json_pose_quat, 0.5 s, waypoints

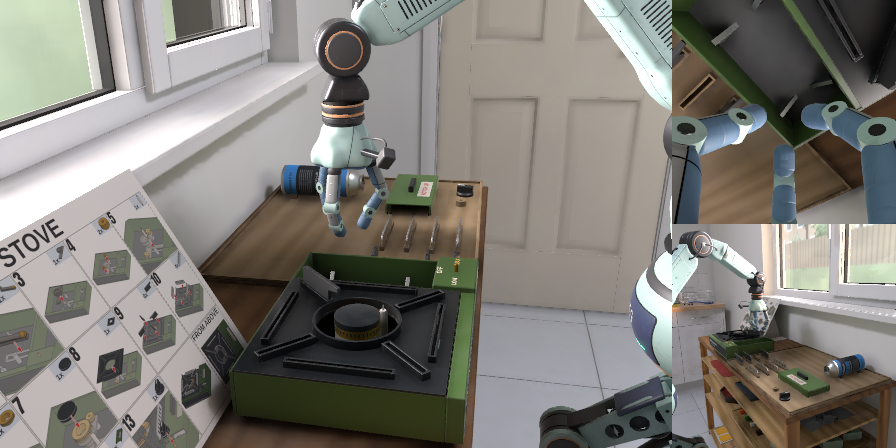R 492 155 142, -1 0 -100, 93 36 -1, 32, tips 0 -24 146, 21 12 146, -21 12 147. Base. Camera 293 1041 497, 22 -90 -37, -97 -22 -3
{"arm": {"position": [0.492, 0.155, 0.142], "rotation": [0.001, -0.568, -0.823, 0.002], "gripper": 0.032, "thumb": [0.000, -0.024, 0.146], "index": [0.021, 0.012, 0.146], "middle": [-0.021, 0.012, 0.147]}, "base": [0.000, 0.000, 0.000]}

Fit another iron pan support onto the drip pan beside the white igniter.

{"arm": {"position": [0.475, 0.051, 0.102], "rotation": [0.002, -0.705, -0.709, -0.002], "thumb": [0.000, -0.025, 0.147], "middle": [-0.021, 0.013, 0.146]}}
